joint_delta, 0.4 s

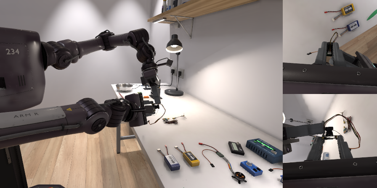R joints 73 4 -92 80 -7 2 -41, 494 318 881, 16 97 -20, 37 -25 -89, 31. L joints -19 105 28 112 -62 14 143, 510 349 905, 42 -24 -87, 23 -91 36, 12. Torso joints 563. Camera 728 -224 1114, -44 85 -29, 88 47 4

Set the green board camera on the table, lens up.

R503498492494518517469491 L501511502486491524494534
